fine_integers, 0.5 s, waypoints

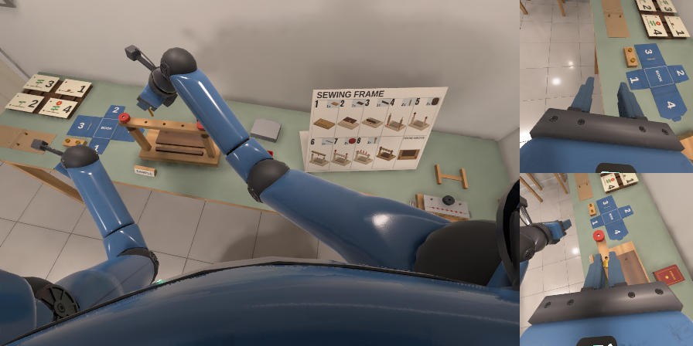R 623 260 288, 29 65 -71, 91 -41 0, 13. L 553 555 127, 41 64 -65, 84 -54 0, 44. Base. Camera 94 -6 808, 45 -6 -89, -12 -99 0
62265,25965,28846,-21556,-13981,-8910,1255,55331,55508,12688,-22290,-12137,-10260,4414,0,0,0

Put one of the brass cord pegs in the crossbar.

62363,26364,26928,-21408,-14054,-9029,629,55307,55430,12761,-22287,-12132,-10269,4414,-10,-17,-2
